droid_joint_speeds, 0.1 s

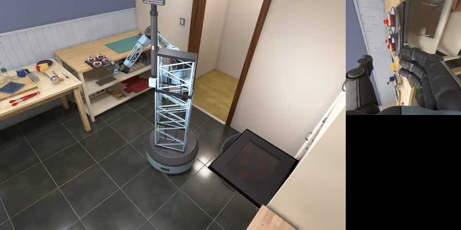R joints -46 76 41 99 9 -62 138, 321 859 878, 42 84 -33, -16 -29 -94, 69, tips 0 -92 175, 30 0 171, 0 0 171, -30 0 171. Torso joints 589. Base. Camera -1582 -321 2085, 73 16 -66, 26 -96 5

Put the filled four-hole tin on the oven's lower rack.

[-0.03, 0.03, -0.04, -0.14, 0.10, 0.08, -0.01, 0.55, 0.000, 0.000, 0.000, 0.000, 0.000, 0.000, 0.000, 0.000, 0.000, 0.000, 0.000, 0.000, 0.005, 0.000, 0.000, 0.00]
